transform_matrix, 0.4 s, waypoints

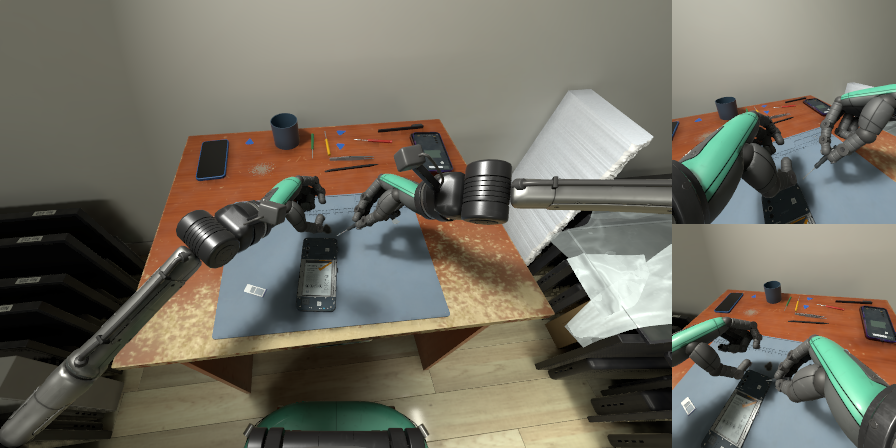R 460 -42 860, -11 60 -79, 99 6 -10, 0, tips 12 38 124, 21 48 122, 4 55 123, -9 33 67, -19 34 62. L 484 22 852, 17 -67 -72, -96 3 -26, 10, tips 17 -29 107, 18 -65 108, 6 -43 74, -10 -40 66, -21 -40 60. Base. Head 0 44. Camera 148 0 1258, 60 0 -80, 0 -100 0
right matrix: 0.014 0.994 -0.111 0.460 0.795 0.056 0.603 -0.042 0.606 -0.096 -0.790 0.860; gripper: 0.000; thumb: 0.012 0.038 0.124; index: 0.021 0.048 0.122; middle: 0.004 0.055 0.123; ring: -0.009 0.033 0.067; little: -0.019 0.034 0.062
left matrix: -0.202 -0.964 0.175 0.484 -0.742 0.034 -0.670 0.022 0.640 -0.265 -0.722 0.852; gripper: 0.010; thumb: 0.017 -0.029 0.107; index: 0.018 -0.065 0.108; middle: 0.006 -0.043 0.074; ring: -0.010 -0.040 0.066; little: -0.021 -0.040 0.060
base: 0.000 0.000 0.000
head: 0.002 0.766

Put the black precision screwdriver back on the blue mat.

right matrix: -0.021 0.992 -0.122 0.458 0.704 0.101 0.703 -0.057 0.710 -0.071 -0.700 0.860; thumb: 0.011 0.046 0.122; index: 0.020 0.047 0.122; middle: 0.005 0.049 0.120; little: -0.018 0.034 0.063
left matrix: -0.014 -1.000 0.008 0.456 -0.610 0.002 -0.793 -0.022 0.793 -0.016 -0.610 0.844; thumb: 0.017 -0.028 0.107; ring: -0.010 -0.040 0.065
head: 0.004 0.766
